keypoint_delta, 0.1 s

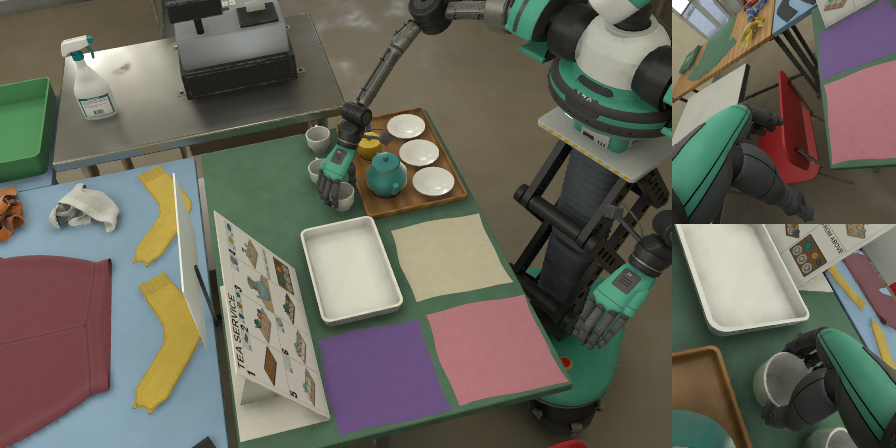R -73 1234 1253, 1 100 0, -60 0 -80, 63, tips 16 10 124, 21 88 126, 4 89 125, -12 84 121, -28 85 109. L 426 1068 709, 0 100 -1, 81 0 58, 96, tips 15 12 123, 21 -106 124, 4 -106 125, -13 -107 122, -28 -104 102. Base. Camera 1282, -5 73 68, 100 7 0

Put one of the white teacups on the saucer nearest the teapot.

R500494500491501488509501512t499515498i500493500m501492499r500500500 L500500500 B500500500
